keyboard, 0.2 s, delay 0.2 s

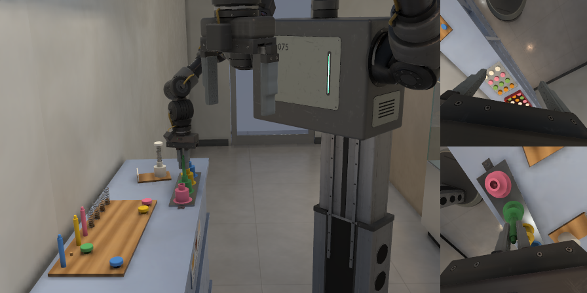R -150 548 1649, 0 100 0, -96 0 29, 13. L 23 132 693, 0 100 0, 66 0 -75, 110. Base. Camera 657, -1 28 96, 100 3 0

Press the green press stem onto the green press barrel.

R> x6
